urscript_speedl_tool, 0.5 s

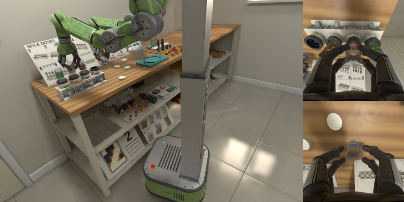R -411 399 1317, 0 100 0, -66 0 -75, 44, tips 18 -30 147, 18 30 147, -18 31 147, -18 -30 147. L -495 320 951, -21 96 19, -67 1 -75, 16, tips 19 16 146, 18 -16 146, -18 -17 146, -18 17 145. Base. Camera 1333, -5 53 85, 100 9 0

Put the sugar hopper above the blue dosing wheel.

speedl(in_tool([-0.002, 0.000, 0.033, 0.00, 0.00, 0.00]), a=5) # right
rq_move(165) # right
set_thumb([0.000, 0.000, 0.000]) # right
set_index([0.000, 0.000, 0.000]) # right
set_middle([0.000, 0.000, 0.000]) # right
set_ring([0.000, 0.000, 0.000]) # right
speedl(in_tool([-0.032, 0.000, 0.025, 0.01, 0.56, -0.01]), a=5) # left
rq_move(253) # left
set_thumb([0.000, 0.000, 0.000]) # left
set_index([0.002, 0.002, -0.002]) # left
set_middle([0.002, 0.002, 0.000]) # left
set_ring([0.002, -0.002, 0.000]) # left
set_base([0.000, 0.000, 0.000])
